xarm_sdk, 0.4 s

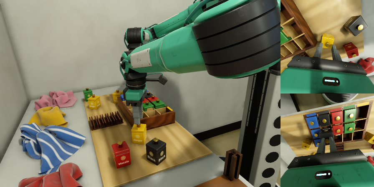R 490 -109 931, 0 0 -100, -29 96 0, 15. L 509 162 868, 0 -1 -100, 30 95 -1, 32. Base. Camera 527 753 1187, -5 -93 -35, -100 7 -6
right.set_servo_cartesian([490.3, -109.4, 931.3, -179.9, 0.1, -162.9])
right.set_gripper_position(115)
left.set_servo_cartesian([508.6, 162.1, 867.6, -179.5, 0.2, 162.3])
left.set_gripper_position(246)
base.move(0.0, 0.0, 0.0)

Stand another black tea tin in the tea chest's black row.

right.set_servo_cartesian([490.6, -109.8, 931.2, -179.9, 0.1, -162.9])
right.set_gripper_position(0)
left.set_servo_cartesian([508.7, 161.8, 865.7, -179.6, 0.2, 162.4])
base.move(0.1, 0.0, 0.0)
